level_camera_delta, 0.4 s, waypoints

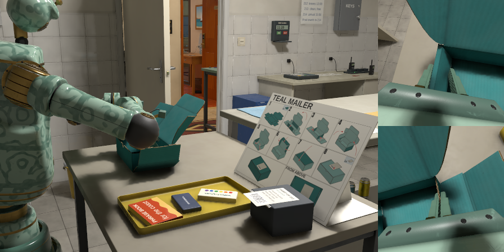R -99 435 1288, 48 86 18, 35 0 -94, 2. L -191 437 1481, 45 82 36, 39 19 -90, 38. Base. Camera 478, 0 25 97, 100 0 0

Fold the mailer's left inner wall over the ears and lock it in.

R499505500499500503498 L497499507506502494488
